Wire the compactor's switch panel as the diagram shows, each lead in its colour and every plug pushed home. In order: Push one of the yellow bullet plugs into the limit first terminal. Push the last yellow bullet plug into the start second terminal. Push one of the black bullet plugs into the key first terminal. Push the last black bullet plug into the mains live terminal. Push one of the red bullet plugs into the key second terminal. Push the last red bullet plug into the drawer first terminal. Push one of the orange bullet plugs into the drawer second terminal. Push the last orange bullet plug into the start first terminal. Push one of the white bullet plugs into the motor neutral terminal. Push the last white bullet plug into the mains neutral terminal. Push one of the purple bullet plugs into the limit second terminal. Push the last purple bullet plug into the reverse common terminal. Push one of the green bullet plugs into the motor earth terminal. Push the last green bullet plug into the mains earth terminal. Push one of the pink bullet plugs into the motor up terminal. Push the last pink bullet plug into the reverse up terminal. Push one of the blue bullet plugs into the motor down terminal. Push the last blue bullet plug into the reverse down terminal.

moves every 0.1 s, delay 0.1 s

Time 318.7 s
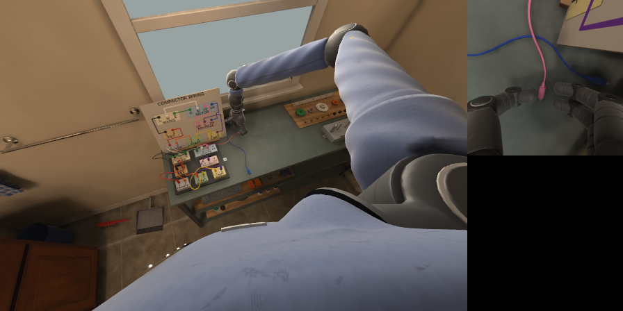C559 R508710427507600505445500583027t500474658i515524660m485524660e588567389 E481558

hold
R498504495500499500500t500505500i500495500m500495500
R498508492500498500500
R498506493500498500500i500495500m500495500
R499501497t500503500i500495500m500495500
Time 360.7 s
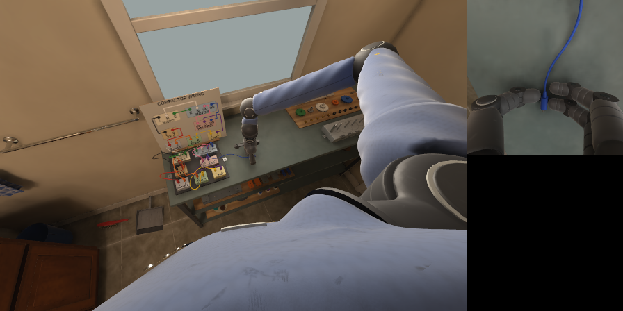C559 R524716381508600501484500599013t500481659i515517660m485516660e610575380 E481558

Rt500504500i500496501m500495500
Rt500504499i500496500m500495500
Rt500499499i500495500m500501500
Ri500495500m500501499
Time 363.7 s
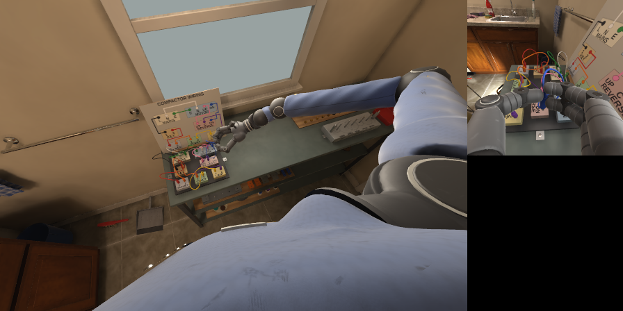C559 R475678375414546477475501597000t500486659i515506658m485511661e641582359 E481558

R485523497t500512493i500494497m500488494
R492525498
R496523499t500513492i500494497m500487494
R497520500
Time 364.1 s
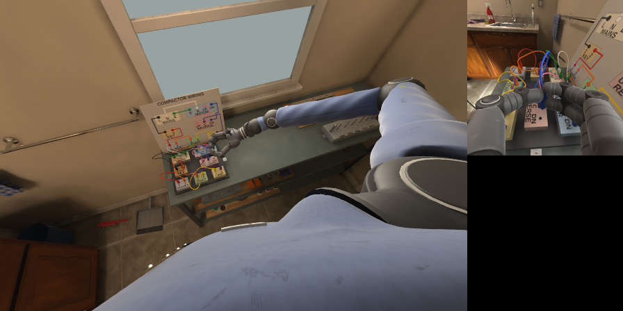C559 R469688375412541477475500597000t500486660i515505658m485511661e634592361 E481558

R497515499t500515491i500493496m500486493
R498509499
Rt500516490i500492496m500485492
hold
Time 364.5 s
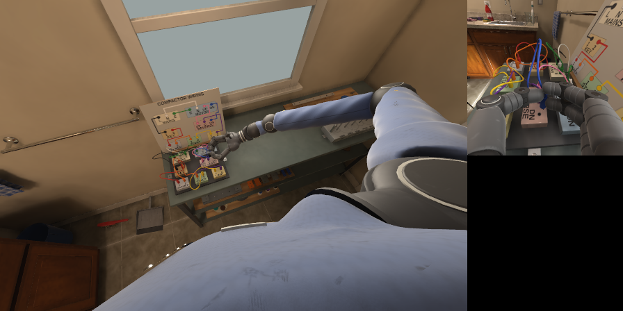C559 R468694375411541478475500597000t500487660i515504658m485511661e632596361 E481558

Rt500517488i500492495m500484491
hold
R499500498
R501505496t500518487i500491494m500482490e499500501
R503509495
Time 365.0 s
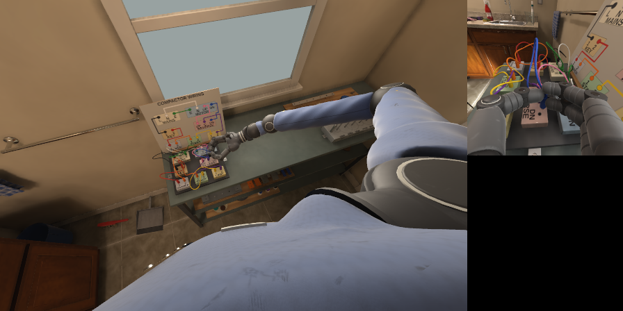C559 R468694375411541478476500597000t500487660i515504658m485511661e632596361 E481558

R502508496
R499506497t500519486i500490494m500481490
R497505498
R497504498t500520485m500481489
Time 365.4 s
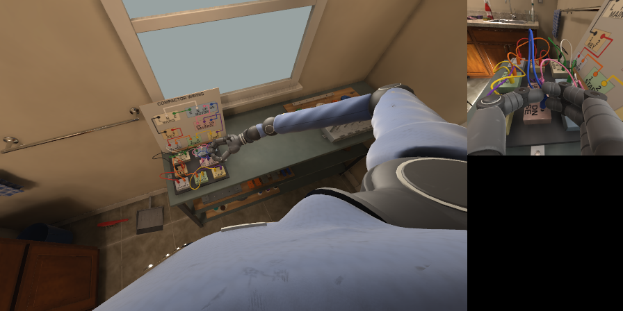C559 R469697374411541478476500597000t500487660i515503658m485511661e631597361 E481558

R499504498t500521485i500489493m500480489
R501505499
R505506499
R508507499t500522484i500488492m500479488
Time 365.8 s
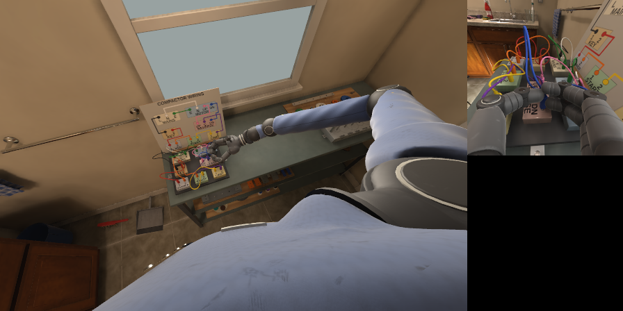C559 R469699374411541478476500597000t500487660i515503658m485511662e631598361 E481558

R509510499
R509511499t500523483m500478487
R507508499
Rm500477485
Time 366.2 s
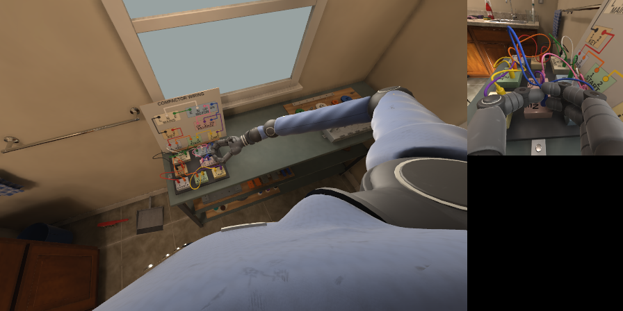C559 R471701374411540478475499597000t500487661i515503658m485512663e632599360 E481558

hold
hold
R503504499t500520484i500490493m500480487
R500501499t500508491i500502498m500492492
R500500499t500493498i500516501m500507496
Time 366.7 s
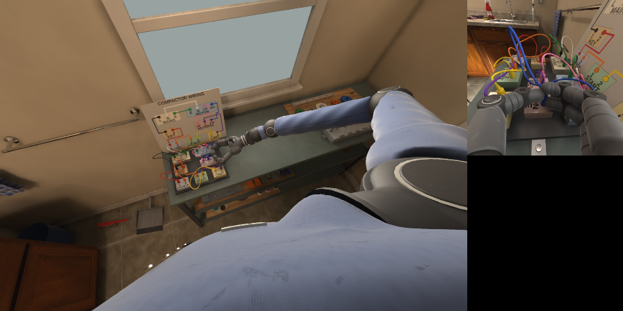C559 R471701375411540478475499597000t500487661i515503658m485512663e632599360 E481558

Rt500487499i500521503m500512498
Rt500486500i500521504m500514500
Rt500492500i500510502m500508501
Ri500503500
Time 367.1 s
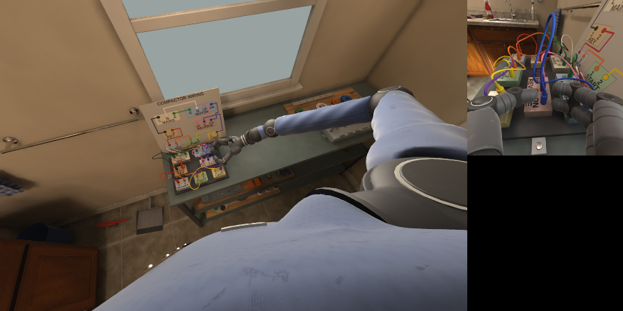C559 R471701374411541478476500597027t500474659i515524660m485523660e632599359 E481558

Rt500501500
Rt500501500i500499500
hold
R501497499
R502495499
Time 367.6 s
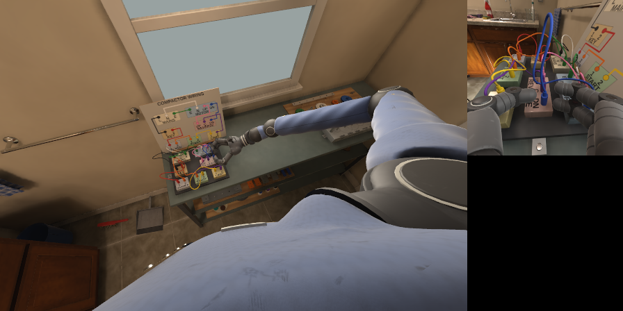C559 R471701374411541478476500597028t500474659i515524660m485524660e632599360 E481558

R505488500
R509480501e510485499
R513471502
R514463503
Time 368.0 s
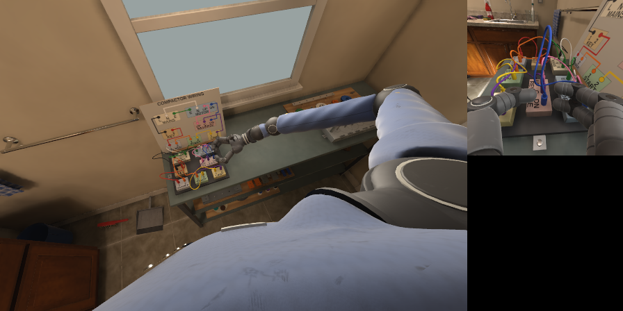C559 R473698374411541478476500597028t500474659i515524660m485524660e635595359 E481558

R518458504500499499500
R523460506501499497500
R532464509501500496500e525466489
R540471511501500495500e526466486
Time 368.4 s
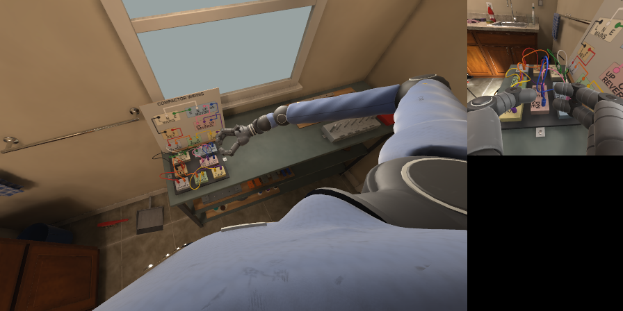C559 R482680377412543478476500597028t500474659i515524660m485524660e644584355 E481558

R545475514501499494500
R548478514501499493500
R546480514501499493500
R542482512501499494500
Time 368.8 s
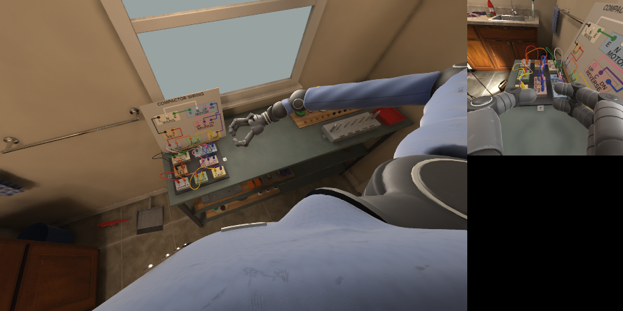C559 R498671382416549479476500597028t500474659i515524660m485524660e656571347 E481558

R533485510501499495500
R523490507501500496500
R512494504
R504497500500499499500
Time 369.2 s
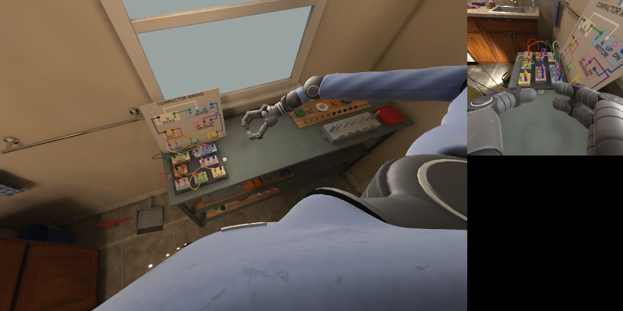C559 R516664388420557480476500597028t500474659i515524660m485524660e663564341 E481558

R500499499
hold
hold
hold
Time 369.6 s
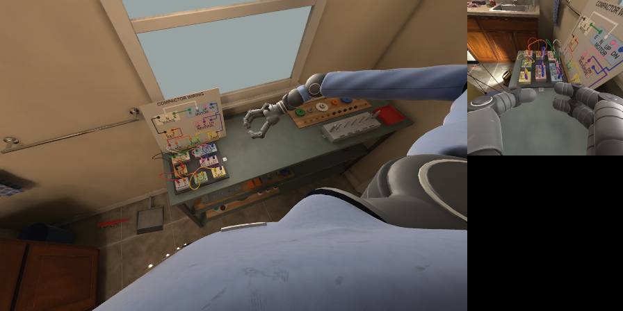C559 R517664388421557480475500597028t500474659i515524660m485524660e663564340 E481558

hold
hold
hold
hold
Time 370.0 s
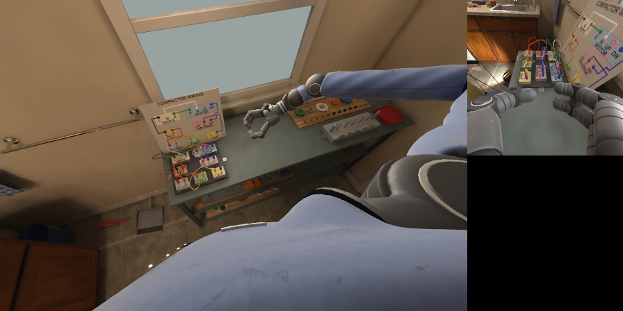C559 R517664388421557480475500597028t500474659i515524660m485524660e663564340 E481558

hold
hold
hold
hold
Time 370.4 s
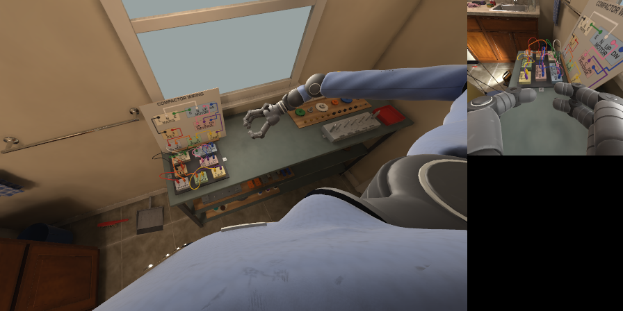C559 R517664388421557480475500597028t500474659i515524660m485524660e663564340 E481558

done
